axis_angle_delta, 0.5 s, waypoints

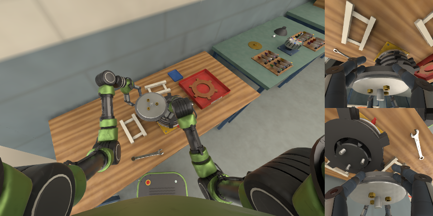R 488 -43 1040, 15 33 -93, -94 33 -4, 60, tips 0 -39 146, 12 37 147, -12 39 147. L 582 144 1039, -17 -33 -93, 82 -57 5, 59, tips 0 39 145, 12 -36 147, -12 -37 147. Base. Camera 103 -2 1718, 52 -2 -86, -3 -100 0

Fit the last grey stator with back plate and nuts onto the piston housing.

right position: 3.5 -11.0 -1.3; rotation: 0.45 -0.69 -0.57 2.0; gripper: 4.3; thumb: 0.0 0.7 -0.2; index: 0.0 -0.6 -0.1; middle: 0.0 -0.6 -0.2
left position: 3.2 -13.1 -1.6; rotation: -0.32 0.17 -0.93 3.0; gripper: 5.7; thumb: 0.0 0.2 0.1; index: 0.0 0.0 0.0; middle: 0.0 0.7 -0.1
base: 0.0 0.0 0.0
